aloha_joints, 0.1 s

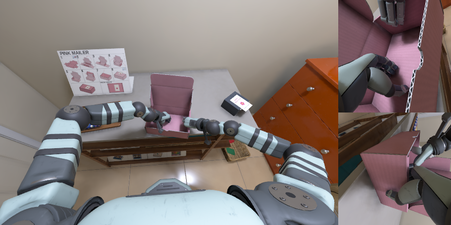R joints 40 57 112 115 22 27 -159, 477 -150 845, 57 -13 -81, 24 97 1, 4, tips 12 32 103, 17 48 104, 4 49 104, -10 51 101. L joints 81 20 69 87 32 16 -79, 497 -7 817, -4 4 -100, -65 76 6, 40, tips 12 -13 105, 18 -68 106, 3 -65 105, -11 -66 102. Torso joints 776. Base. Head -4 56. Camera 118 -7 1498, 56 -4 -83, -7 -100 0
[1.405, 0.348, 1.210, 1.521, 0.563, 0.278, -1.384, 0.50, 0.012, -0.013, 0.105, 0.018, -0.068, 0.106, 0.003, -0.065, 0.105, -0.011, -0.066, 0.102, 0.701, 0.995, 1.948, 1.999, 0.378, 0.474, -2.784, 0.05, 0.012, 0.032, 0.103, 0.017, 0.048, 0.104, 0.004, 0.049, 0.104, -0.010, 0.051, 0.101, 0.776, 0.000, 0.000, 0.000, -0.070, 0.976]

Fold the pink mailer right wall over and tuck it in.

[1.390, 0.326, 1.197, 1.483, 0.584, 0.258, -1.385, 0.53, 0.012, -0.013, 0.105, 0.019, -0.071, 0.105, 0.003, -0.066, 0.106, -0.011, -0.067, 0.102, 0.694, 0.976, 1.933, 1.963, 0.371, 0.462, -2.799, 0.01, 0.012, 0.051, 0.095, 0.017, 0.039, 0.101, 0.004, 0.045, 0.102, -0.010, 0.051, 0.102, 0.774, 0.000, 0.000, 0.000, -0.069, 0.976]
